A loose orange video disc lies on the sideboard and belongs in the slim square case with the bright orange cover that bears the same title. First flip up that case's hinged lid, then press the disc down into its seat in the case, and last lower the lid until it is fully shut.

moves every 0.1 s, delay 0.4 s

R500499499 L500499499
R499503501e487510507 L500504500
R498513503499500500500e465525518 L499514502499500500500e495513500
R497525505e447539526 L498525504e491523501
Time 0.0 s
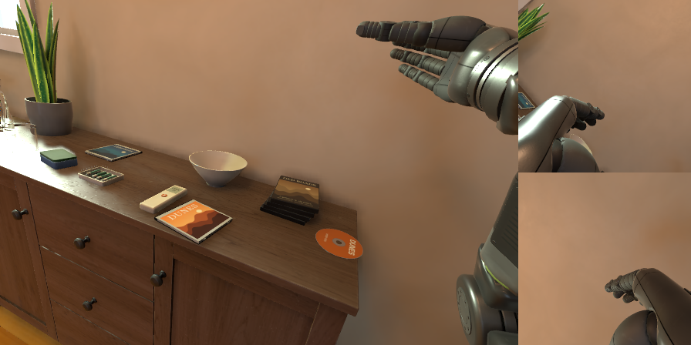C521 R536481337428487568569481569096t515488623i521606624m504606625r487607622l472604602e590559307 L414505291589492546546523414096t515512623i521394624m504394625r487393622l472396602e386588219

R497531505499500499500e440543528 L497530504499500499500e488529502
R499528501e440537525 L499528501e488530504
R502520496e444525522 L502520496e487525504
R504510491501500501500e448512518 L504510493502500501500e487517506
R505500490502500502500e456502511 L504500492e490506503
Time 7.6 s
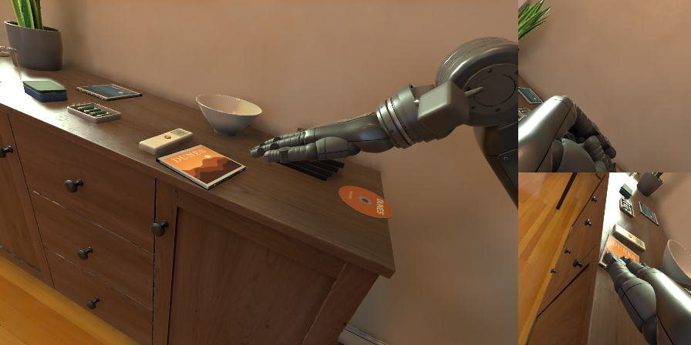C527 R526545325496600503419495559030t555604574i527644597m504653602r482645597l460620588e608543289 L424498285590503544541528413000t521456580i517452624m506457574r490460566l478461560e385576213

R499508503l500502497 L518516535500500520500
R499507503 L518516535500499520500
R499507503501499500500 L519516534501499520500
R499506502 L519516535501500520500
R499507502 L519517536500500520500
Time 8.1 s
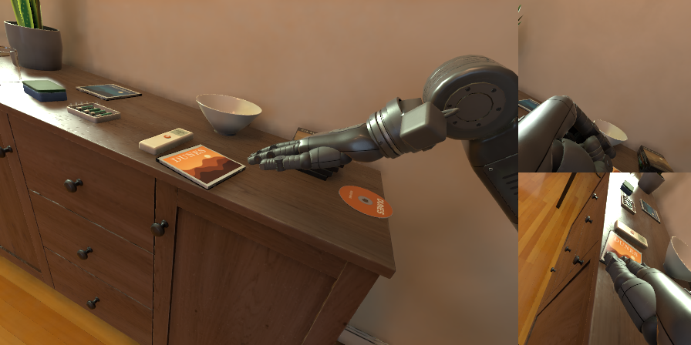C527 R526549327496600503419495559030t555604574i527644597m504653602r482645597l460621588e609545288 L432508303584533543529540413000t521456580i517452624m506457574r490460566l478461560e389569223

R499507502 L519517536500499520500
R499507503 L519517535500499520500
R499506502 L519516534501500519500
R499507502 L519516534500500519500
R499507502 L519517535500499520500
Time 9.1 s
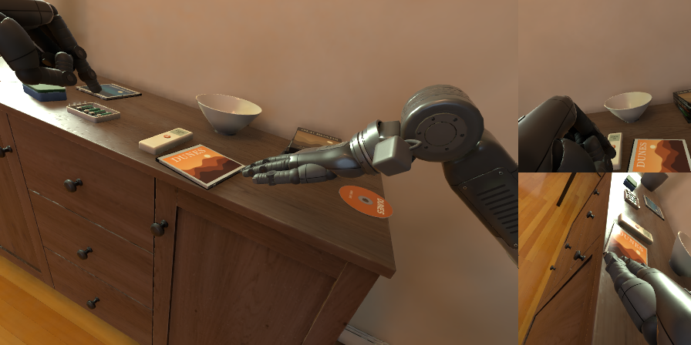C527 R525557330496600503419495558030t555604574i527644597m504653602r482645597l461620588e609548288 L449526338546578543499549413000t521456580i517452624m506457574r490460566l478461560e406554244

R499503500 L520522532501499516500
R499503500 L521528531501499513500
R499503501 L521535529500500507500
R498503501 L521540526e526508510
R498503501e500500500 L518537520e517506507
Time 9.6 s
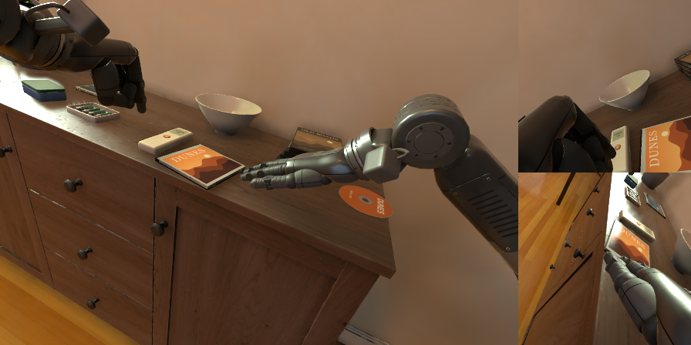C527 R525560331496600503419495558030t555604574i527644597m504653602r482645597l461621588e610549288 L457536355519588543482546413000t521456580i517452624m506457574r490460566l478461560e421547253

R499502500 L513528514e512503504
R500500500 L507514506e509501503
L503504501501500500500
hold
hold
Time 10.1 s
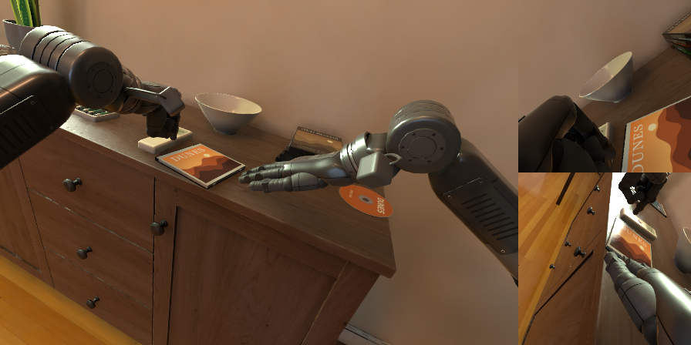C528 R524562331496600503419495558030t555604574i527644597m504653602r482645597l461621588e610548287 L467553368511590543478544413000t521456580i517452624m506457574r490460566l478461560e431548257

hold
hold
hold
R499498498 L499496497
L499496496
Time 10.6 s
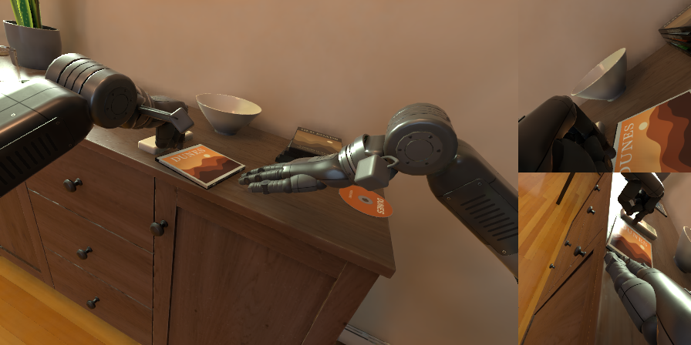C528 R524562332496600503419495558030t555604574i527644597m504653602r482645597l461621588e610549287 L468556369511589543478545413000t521456580i517452624m506457574r490460566l478461560e432549257

hold
R499498499
Rl500499500
hold
Rl499502497
Rl499504495 Le500493500
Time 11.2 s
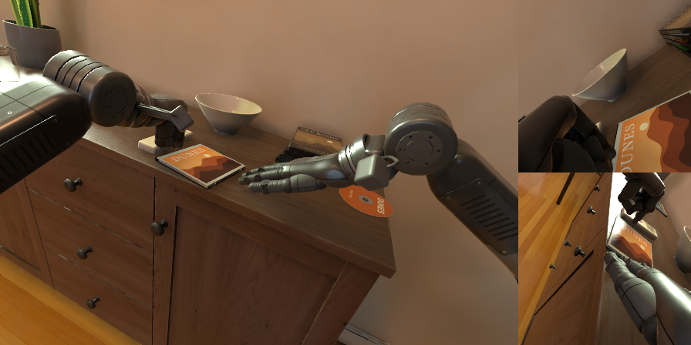C528 R524562332496600503419495558030t555604574i527644597m504653602r482645597l461621588e610549287 L468555369511589543478545413000t521456580i517452624m506457574r490460566l478461560e432549257

Le497487498
Le496482497
Le498483497
Le499483497
Le501484498
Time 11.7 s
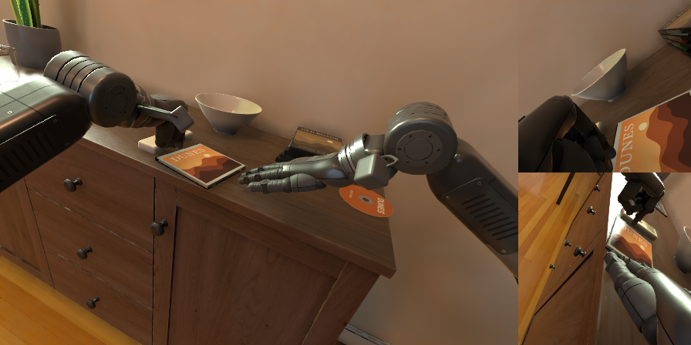C528 R524562332496600503419495558030t555604574i527644597m504653602r482645597l461620589e610549287 L468555369510589543478545413000t521456580i517452624m506457574r490460566l478461560e430546257

Le502484498
hold
hold
L500499498
hold
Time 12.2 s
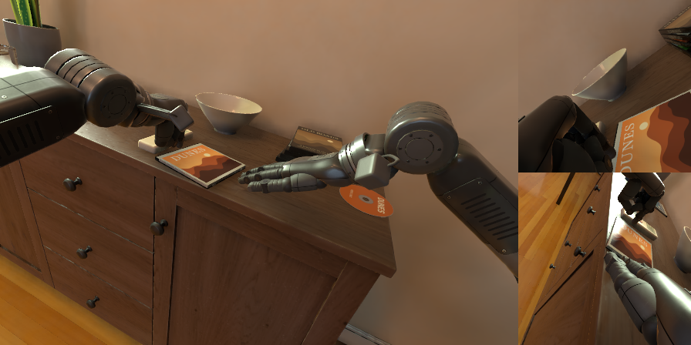C528 R524562332496600503419495558030t555604574i527644597m504653602r482645597l460620588e610549287 L468555369511589543478545413000t521456580i517452624m506457574r490460566l478461560e429537255

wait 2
R496501502 L498502505
R493504507 L495506512
R491507510500501500500 L494509518500499500500
R491507510 L493510517
R492504507 L496509509
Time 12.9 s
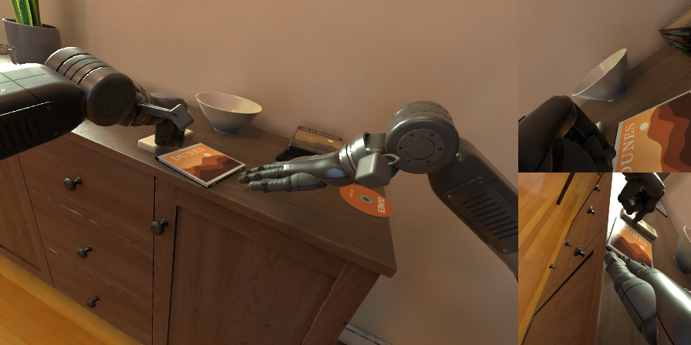C528 R524562332496600503419494558030t555604574i527644597m504653602r482645597l460621588e610549288 L467555369511589543478545413000t521456580i517452624m506457574r490460566l478461560e430536255

R494502505 L498509502
R496501505 L499508498
R496502504 L499506497
L499506497
R498501501
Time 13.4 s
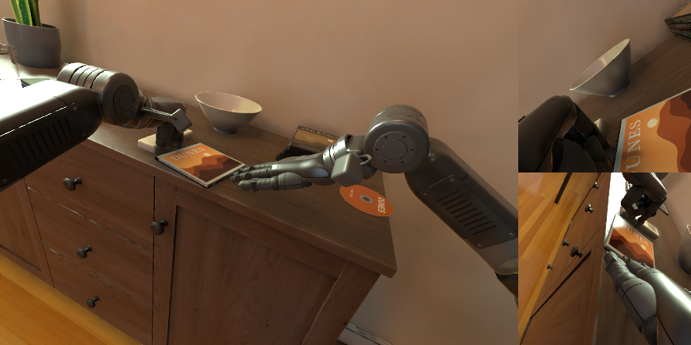C528 R520565337496600503419495559030t555604574i527644597m504653602r482645597l460621588e606550290 L465560376510590543479544413000t521456580i517452624m506457574r490460566l478461560e440541258

R499499500
hold
Li500502499
R499499499 L500501498
R498502499 L499496498i501503499
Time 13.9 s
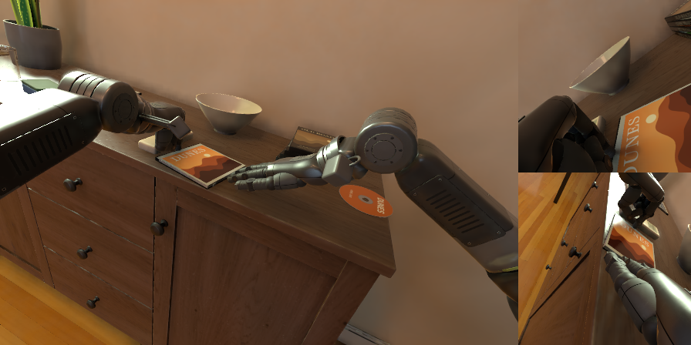C528 R519566338496600503419495559030t555604574i527644597m504653602r482645597l460621588e605550291 L465561377510589544479545413000t521456580i517451625m506457574r490460566l478461560e439542259

R498503499 L498494499i500501500
R498502499l500499500
L499498497i500502500
Rl500502497 L499502496i500501500
L499505497
hold
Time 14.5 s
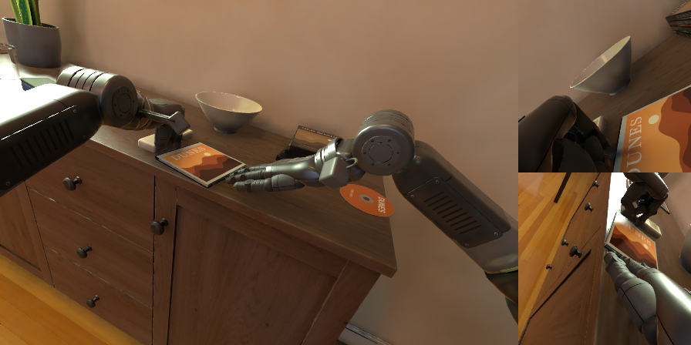C528 R519568338496600503419495559030t555604574i527644597m504653602r482645597l460621588e605550291 L465560377510590543479544413000t521456580i517451625m506457574r490460566l478461560e442541259

Li500501500
hold
Li500499500
hold
R500498499
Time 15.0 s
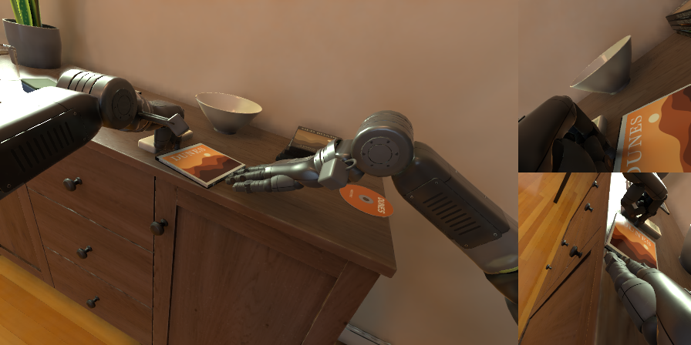C528 R518568338496600503419494559030t555604574i527644597m504653602r482645597l461620589e605551291 L464561377510589544479545413000t521456580i517453624m506457574r490460566l478461560e441542259

R499499500 L500503497
R496501501 L500508497
R494504502 L500512498i499497501
R493505503 L501517498
R494504503 L501519498i499497501
hold
R497501501 Li500502499
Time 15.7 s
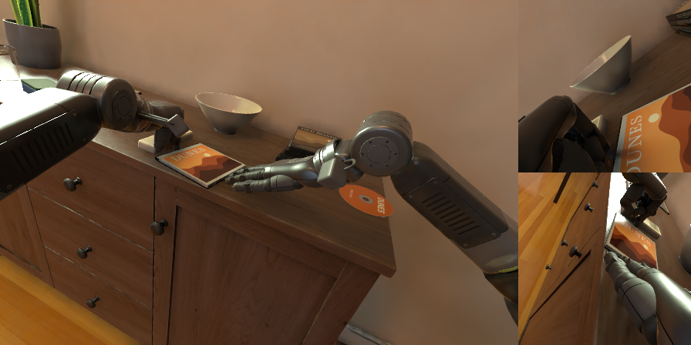C528 R518568339496600504419494559030t555604574i527644597m504653602r482645597l461620589e604551292 L464561377510589544479545413000t521456580i517453624m506457574r490460566l478461560e440542259

Rm500503497
hold
Rm500504496 L503512499i501508498
R497500501 L505516498i501506498e499503500
R495501502 L507521497i501507498e496505500
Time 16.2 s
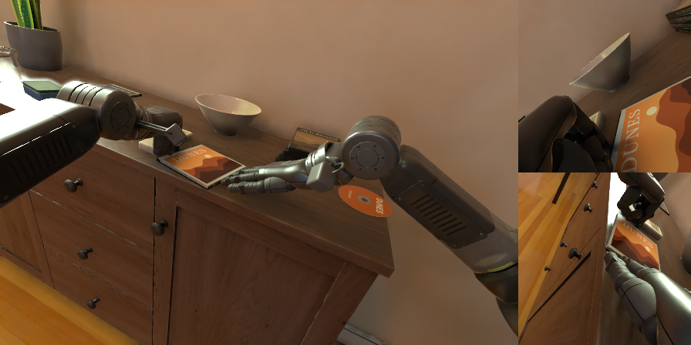C527 R516570341495600504420493559029t555604574i527644597m505651604r482645597l461620588e603552293 L463563378510589545480546414000t521456580i516448626m506457574r490460566l478461560e439544260

R493501503m499505493 L509522496i501508497e496506499
R492502503m499506493 L511522496i502510497
R493501503m500507491
R495501503m500507492 Li502514496
R495499503m500511486 L512520499i503516495
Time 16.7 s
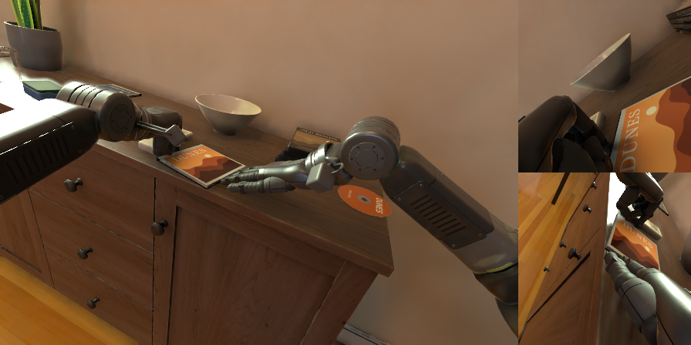C527 R516570341494600505420493559028t555604574i527644597m505650606r482645597l461621588e603552294 L463564378510588546480547414000t521456580i516446626m506457574r490460566l478461560e437544260

R496497502 Li503517495
R496496502m500513483 L512520498i503518494
R496495502m500513482 Li503520493
R496494502m500514481 Li504521493
R495493502m499515480 Li504522492
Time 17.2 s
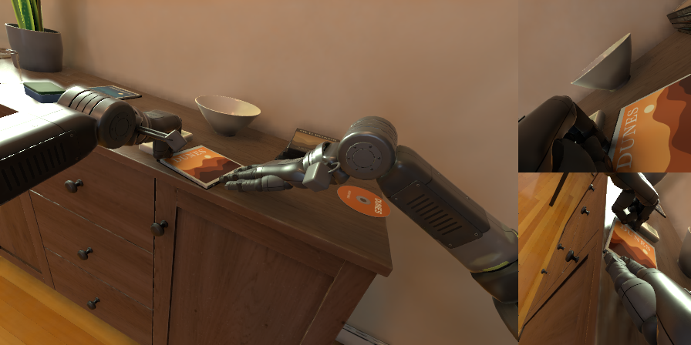C527 R515569342494600505420492559026t555604574i527644597m504646610r482645597l461621588e602552295 L463564377510588547481548414000t521456580i516443627m506457574r490460566l478461560e435544260

R495492501m499515479 Li504523492
R495491501m499516477 Li501522492
R496492501m499516476 Li503524490
Rl500499500 Li503525490
Rm500517475
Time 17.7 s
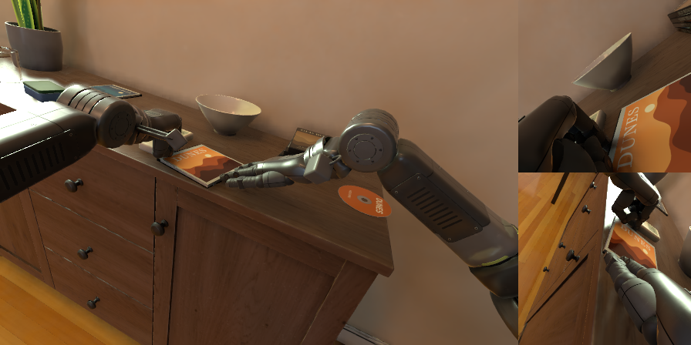C527 R515567342495600504420494560026t555604574i527644597m505646611r482645597l461621588e601551295 L463564377510588547481548414000t521456580i518443627m506457574r490460566l478461560e435543259

Rm500514481 Li504527489
Rm501515480l499504495 Li506527488
Rm501515482 L511521497t499500500i506528488
Rm501517480 L511522496
Rm501520477 L511523496
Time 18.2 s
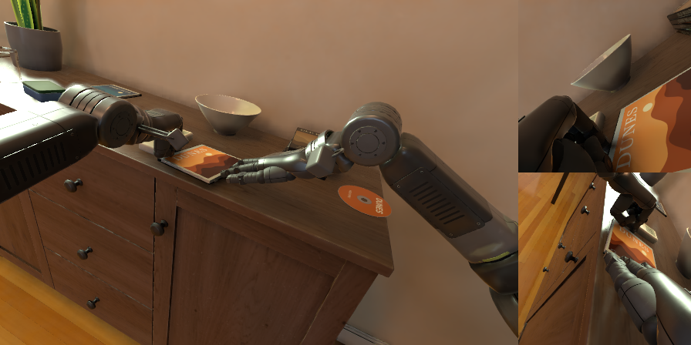C527 R515566342495600504420494560026t555604574i527644597m504647605r482645597l461618591e601551295 L464564377510588547481548414000t521456580i516445627m506457574r490460566l478461560e435543259

Li506528488
Rm501520476
Rm501517479 Lt501500500i506529487
R493500502499499499500m500516481 Li507530486
Rm500517480 Li507531486
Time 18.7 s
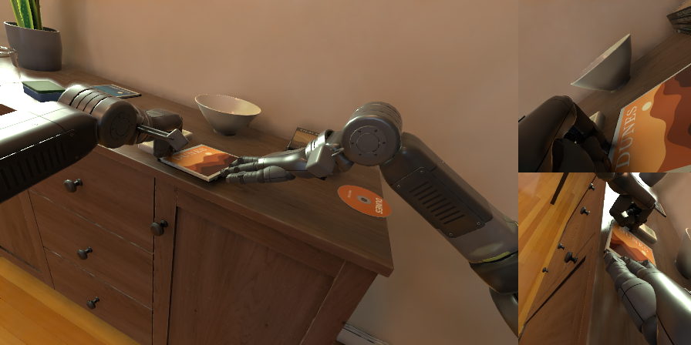C527 R515565342495600504420494560027t555604574i527644597m504647604r482645597l461620589e601551295 L464564377510588547481548414000t521456580i516445626m506457574r490460566l478461560e435544259

L512524497i506530487
Rm500517479 L511525497
Rm501519473
Rm501519472 Li507530486
Rm501520471 Li507531486
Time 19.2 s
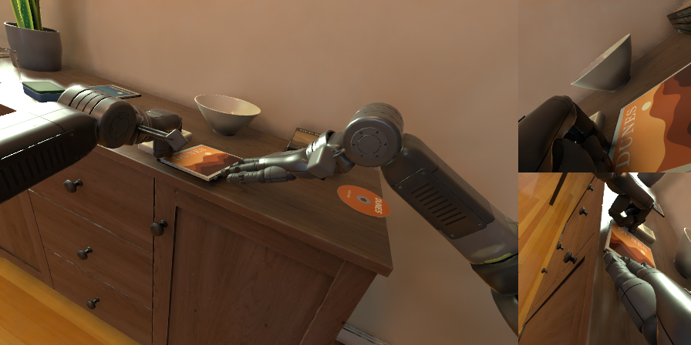C527 R515565342494600504420493560027t555604574i527644597m504647608r482645597l461620588e601551295 L463564377510588547481548414000t521456580i516445626m506457574r490460566l478461560e435544259

Rm501519474 Lt499500501
Rm501519474 Li507531485
R494500501m501519473 L510524497
R495503501 L507522497i507532485
R496506500m501519471 L504519498t500501500i508534483
R497508500 L502515498
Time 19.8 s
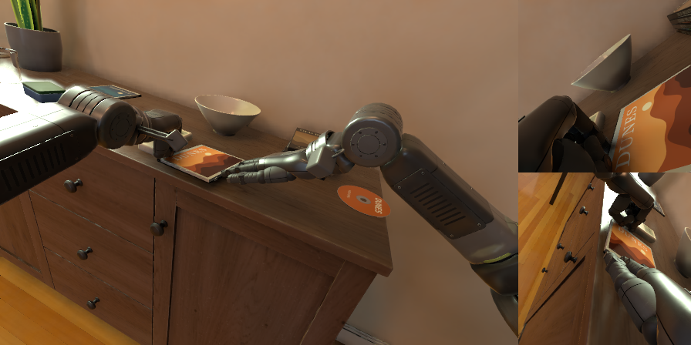C527 R515566342495600504420493560027t555604574i527644597m504648607r482645597l461621588e601551295 L463564377510587547481548415000t521455580i516445626m506457574r490460566l478461560e435544259

R497507500m500516472 L502511498i507532484
R497505499m500515473 L503508497i507532483
R497503498 L505506496i507532483
Li507531483
Rm503504490
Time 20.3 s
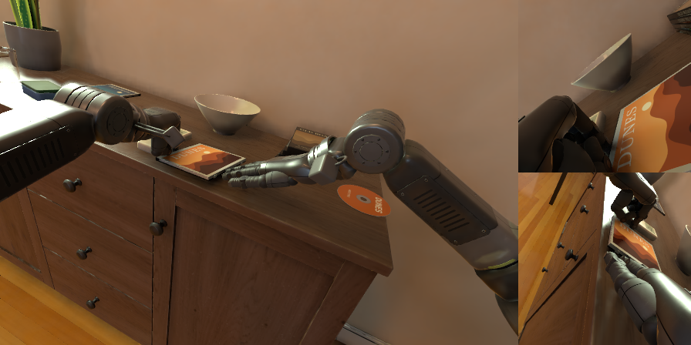C527 R516568341494600504421492560032t555604574i527644597m504659595r482645597l461621588e603552293 L462563377510588546481547414000t521456581i516448626m506457574r490460566l478461560e436543259

R496502499m504500500 L509508495
Rm505497507 Lt500499500
Rm505495513
Rm506494513 Li506523486
Rm506495510l500499500 Li506522487
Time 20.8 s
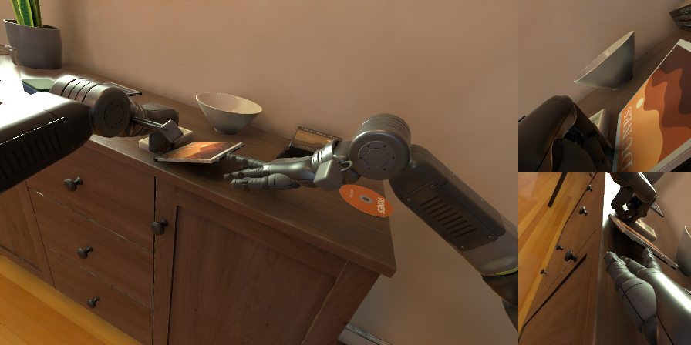C528 R517568340492600506421490560038t555604574i527644597m502671570r482645597l461621588e605552292 L462562377510589545480546414000t521457581i518457623m506457574r490460566l478461560e437542258

Rm507495508 Li505521487
R496502500m506496505l499502497
Rm504499501l499504495 Li505520488
Rm502500499 Li504518489
Rm501502496 Li504516490
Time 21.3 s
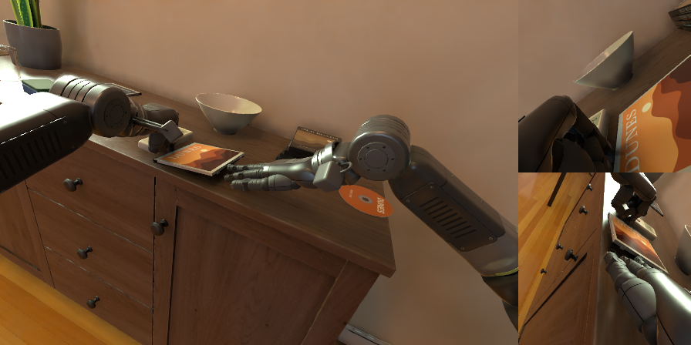C528 R517568340493600505421492560032t555604574i527644597m505658597r482645597l461619590e605552292 L462562377510589545480546414000t521456581i518458622m506457574r490460566l478461560e437542258

Rm500503495 Li504515491
Rm499504494 Li504514492
Rm499505492 Li503513493
Rm498505491 Li503512493
Rm498507490 Li503511494
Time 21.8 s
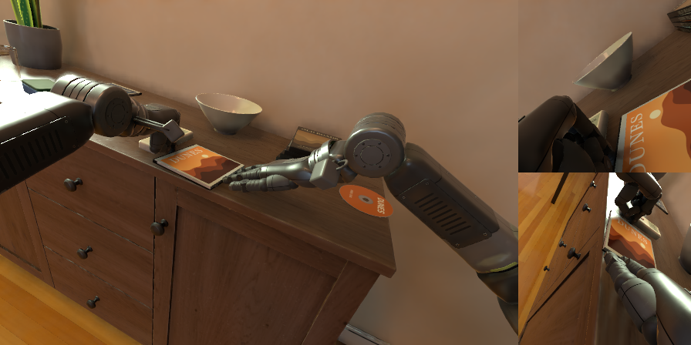C528 R517568340495600504420494560028t555604574i527644597m508649608r482645597l461620588e604552292 L463562376510589545480546414000t521456581i519461621m506457574r490460566l478461560e437542258

Rm499507489 Li503511494
Rm499509487 Li502509495
Li502508496
R499499499m500510486 L503507499i502507496
R500497498m502511486 L499503499i501507497
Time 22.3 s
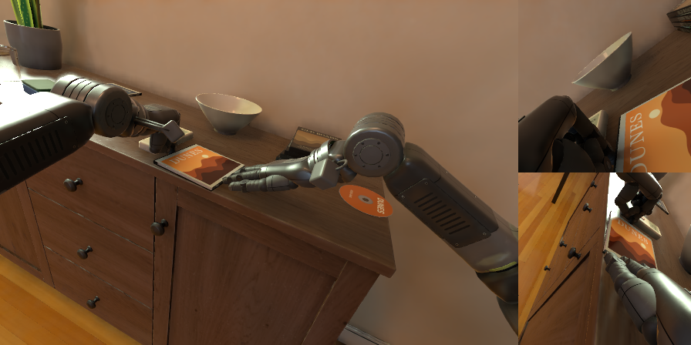C527 R517569340495600503420494560028t555604574i527644597m504650604r482645597l461620588e603552293 L463562376510589545479546413000t521457581i519461621m506457574r490460566l478461560e437542258

R502496497m502507493 L497498499i501505497
R503495496m503505496 L497493498i501503498
R503495496 L500488497i500504498
R504495496m501500502 L504486496i500502499
Rm499496506 L506490497i499497501
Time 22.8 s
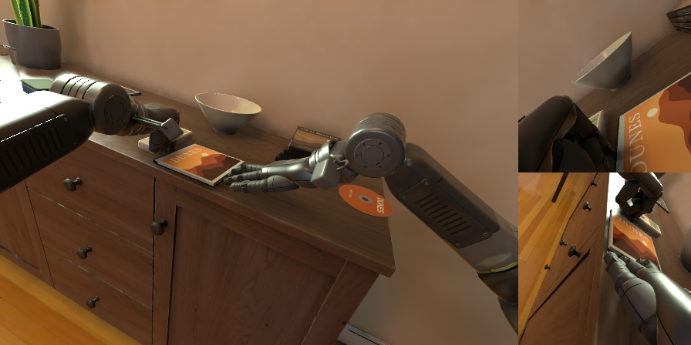C528 R518568339495600503420494560032t555604574i527644597m503657594r482645597l461621588e604551292 L462562376510590543479545413000t520457581i519459622m506457574r490460566l478461560e438542258

Rm499495508 L507495499i499496502
R500501499
Rm500497504
Li499497501
hold
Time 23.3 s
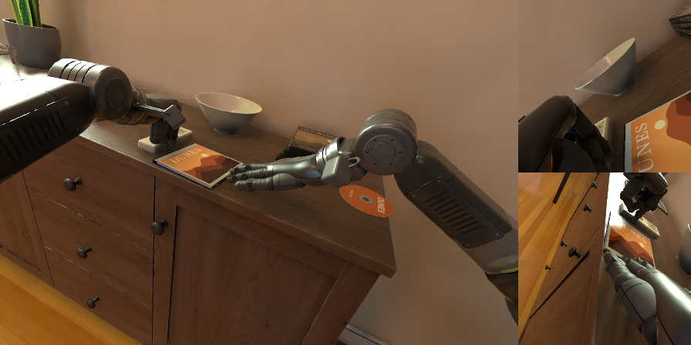C528 R519567338495600504420494559031t555604574i527644597m505656598r482645597l460621588e605551291 L464557377510589543479545413000t520457581i518457623m506457574r490460566l478461560e442540259

hold
hold
Rl500499501 Li500499500
Rl500502497 L500502496
R500501499 L500503495
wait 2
